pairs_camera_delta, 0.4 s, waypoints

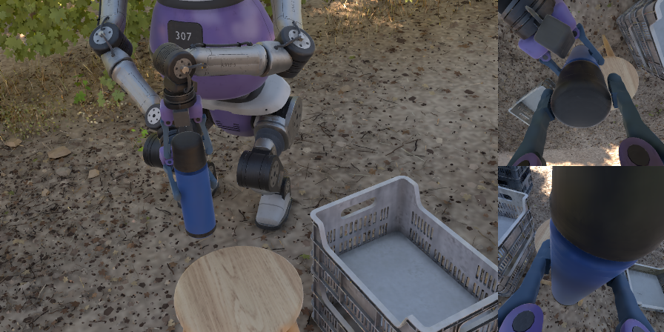R -127 50 1332, 42 80 -44, -90 30 -31, 74. L -136 -38 1271, 7 81 58, 99 -11 3, 76. Camera 1414, -7 -81 -58

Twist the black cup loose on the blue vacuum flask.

R: position x=+0 y=+0 z=+0 rotation rx=-0.2 ry=-0.1 rz=+0.3 grip=-10 | L: position x=+0 y=-3 z=-2 rotation rx=-3.3 ry=-39.1 rz=-27.9 grip=-10
